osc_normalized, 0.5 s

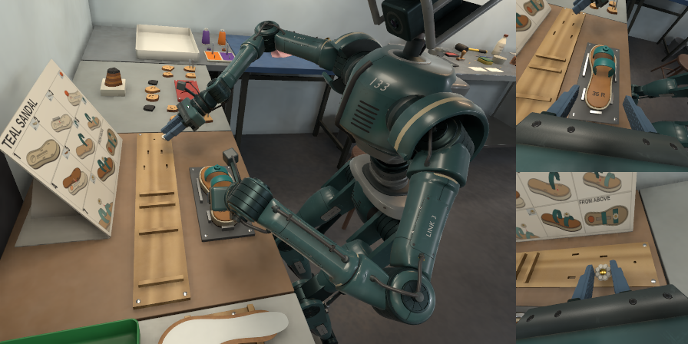R 603 -207 893, 75 19 -64, 25 -97 1, 29. L 449 139 938, 2 -76 -65, -100 -3 0, 80. Base. Camera 559 692 1443, -23 -77 -60, -97 18 14

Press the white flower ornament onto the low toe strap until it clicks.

[-0.398, 0.598, 0.183, -0.003, -0.002, 0.012, 1.00, 0.000, 0.000, 0.000, 0.000, 0.000, 0.000, -0.46, 0.000, 0.000, 0.000]
